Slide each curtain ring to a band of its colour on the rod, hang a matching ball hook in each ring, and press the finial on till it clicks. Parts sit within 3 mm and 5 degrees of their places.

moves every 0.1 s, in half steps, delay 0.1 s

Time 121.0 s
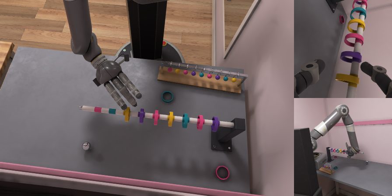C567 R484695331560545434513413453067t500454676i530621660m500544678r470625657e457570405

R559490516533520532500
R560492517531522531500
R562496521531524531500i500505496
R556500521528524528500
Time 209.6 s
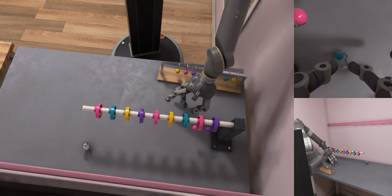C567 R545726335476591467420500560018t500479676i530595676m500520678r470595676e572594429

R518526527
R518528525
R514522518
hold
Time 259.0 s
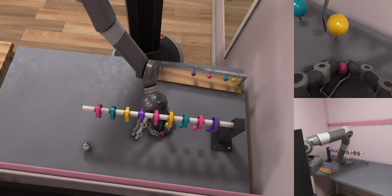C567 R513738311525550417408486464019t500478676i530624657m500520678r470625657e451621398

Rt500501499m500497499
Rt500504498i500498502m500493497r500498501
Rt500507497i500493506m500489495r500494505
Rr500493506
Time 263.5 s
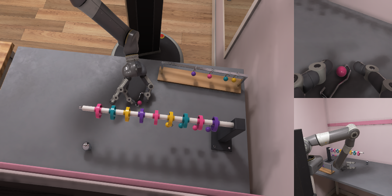C567 R488733348516550415404486474038t500468676i530624657m500530679r470623659e427615419

R500462500
R500484500
hold
hold
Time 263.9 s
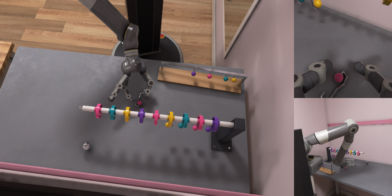C567 R488726348516550415404486474038t500468676i530624657m500530679r470623659e428607421

R494502492506506500500
R487502485513514501500
R481504477521522500500
R476506473526530502500
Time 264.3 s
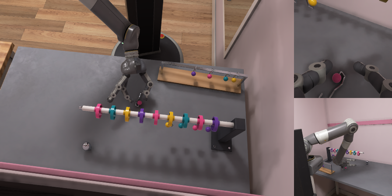C567 R486726346512554416403488479038t500468676i530624657m500530679r470623659e430604420

R479508473526536502500
R483506477524540503500
R493504496521544500500
R502504515520544499500
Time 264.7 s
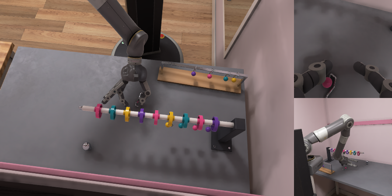C567 R481728340488569429401489506038t500468676i530625657m500530679r470623659e446594410

R514504529522542496500
R524502530525540490500
R534502525525536490500
R539502519525532490500
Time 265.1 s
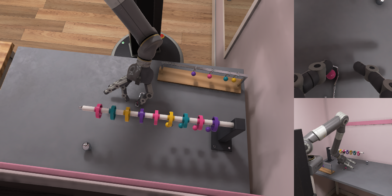C567 R483729346474580445406491532038t500468676i530625657m500530679r470623659e457589406

R537500512519524491500
R529500507514516494500
R513500504508508497500
R504500501
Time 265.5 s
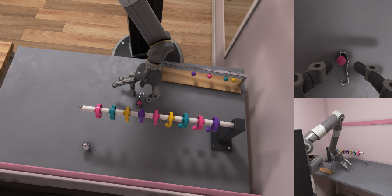C567 R491730350471588463413492548038t500468676i530625657m500530679r470623659e467585403

hold
hold
R495516493
R490530488
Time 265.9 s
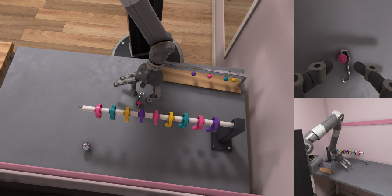C567 R491730349471589464413491548038t500468676i530625657m500530679r470623659e467586403

R488536486e489536485
R490532488e488534486
R494520495e494520492
Re499506499
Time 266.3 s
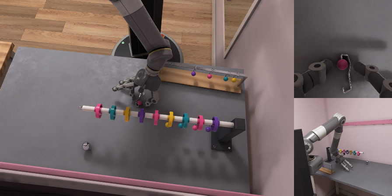C567 R489737347471589464413491548038t500468676i530625657m500530679r470623659e465592400

hold
Rt500499500
Rt500504500m500495499r500502498
Rt500505500m500494499
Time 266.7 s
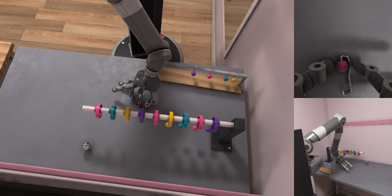C567 R489737347471589464413492548038t500469676i530625657m500530678r470623659e465592400

Rm500494500
Rt500505500m500495500
Rt500505500m500496500
Rt500505500m500495500
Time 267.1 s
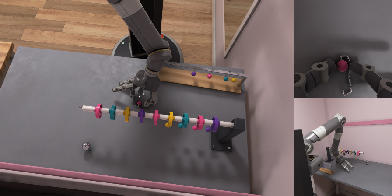C567 R489738347471589464413492548024t500475676i530625657m500522678r470622660e465592400

Rt500505500m500495500
Rt500505500m500495500
Rt500505500m500495500
Rt500502499i500499501m500496498
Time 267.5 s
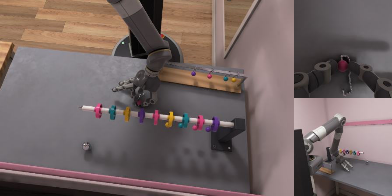C567 R489737347471589464413491548017t500479676i530625657m500519679r470622660e465592400

Rt500505498i500494505m500490496r500499500
Rt500509496i500493506m500484493r500495504
R501496499500502500500t500508497i500492506m500487495r500493506
R501474499500504497500i500492506m500489496r500494505
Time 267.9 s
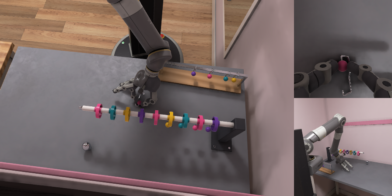C567 R489738347471589464413491549015t500479676i530619662m500517677r470616665e465592400

R501452496498506493500t500505498i500492506m500494498r500496503
R501448496498514485500i500492505e482460532
R501456493496522478500i500492505e469468534
R501462490496526475500i500492505m500491497
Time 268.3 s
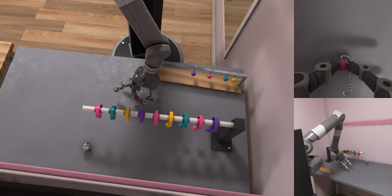C567 R490727345477591465419502558015t500479676i530608669m500518678r470611668e462584406

R504462490496526475500t500507498i500492505m500489496r500498501
R504460490495524473500i500492505m500488496
R504462493495524473500t500509497i500494503m500486495
R501464493496524475500t500510496m500485494r500496502
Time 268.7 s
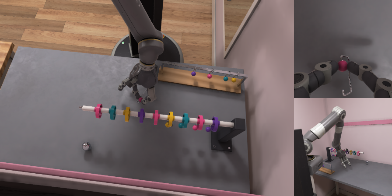C567 R490720344487593465432517571015t500479676i530600674m500517678r470608670e458579412

R504466493497524473500m500485494r500495503e470486533
R507468493496524472500t500511496i500497501r500494503
R505472494497524473500r500495503
R507476495497524473500
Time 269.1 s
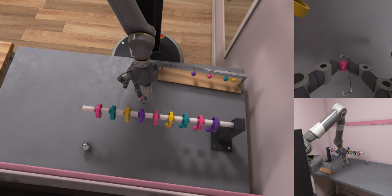C567 R492712342499593463451532581014t500480675i530596676m500517678r470603673e452575419

R510478495497524473500r500496502
R511480497499522472500
R510484498499522472500e468508523
R511488497500524473500r500498501
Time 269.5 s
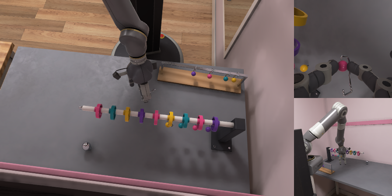C567 R494707341512591461475541588014t500480675i530595676m500517678r470598675e448573424

R513490498502522472500
R516492501500522470500
R514496502500522470500
R516500501502520472500
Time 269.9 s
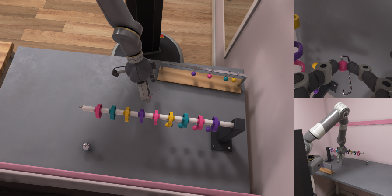C567 R498705341524588458501543590014t500480675i530595676m500517678r470597676e442575428

R517502499502520472500
R514502499502522472500
R516504501502522472500
R517504496502520472500
